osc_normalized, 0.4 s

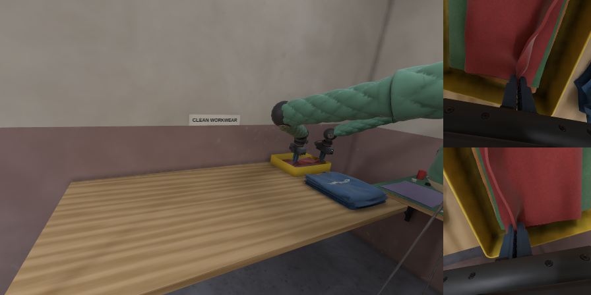R 881 -342 74, 14 -1 -99, 99 0 14, 3. L 896 -100 83, 14 -8 -99, -99 0 -14, 4. Base. Camera -80 924 531, 87 -40 -28, -40 -91 7

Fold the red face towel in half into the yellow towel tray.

[-0.009, -0.002, -0.013, 0.015, 0.006, -0.013, 0.98, -0.012, 0.000, -0.016, 0.000, 0.000, 0.000, 0.96, 0.000, 0.000, 0.000]
